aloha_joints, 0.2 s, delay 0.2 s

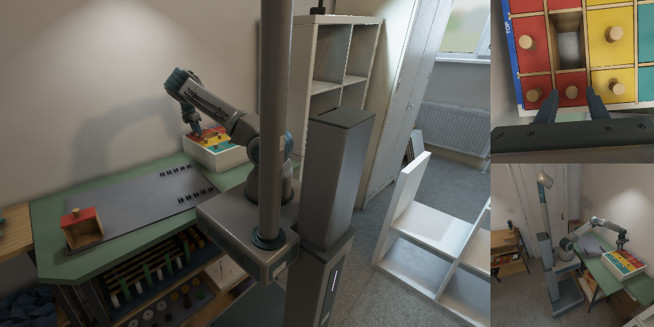R joints -17 64 -52 66 35 64 65, 703 -140 147, -1 -25 -97, -100 4 0, 42. Torso joints 611. Base. Camera -382 501 617, 65 -59 -48, -68 -74 -2
[-0.300, 1.117, -0.905, 1.160, 0.605, 1.110, 1.132, 0.38, 0.611, 0.000, 0.000, 0.000]

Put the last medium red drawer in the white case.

[-0.492, 0.968, -0.915, 1.375, 0.547, 1.045, 1.082, 0.38, 0.611, 0.000, 0.000, 0.000]
